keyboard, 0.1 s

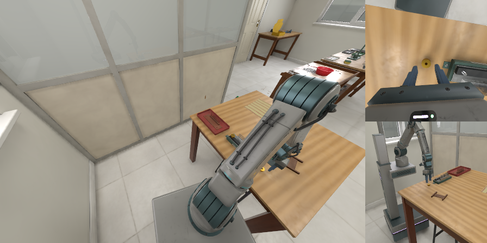R 483 689 313, -1 100 -1, -67 0 74, 44. Base. Camera 1514, 0 71 70, 100 0 0

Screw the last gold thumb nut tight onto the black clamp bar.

> f6 q3
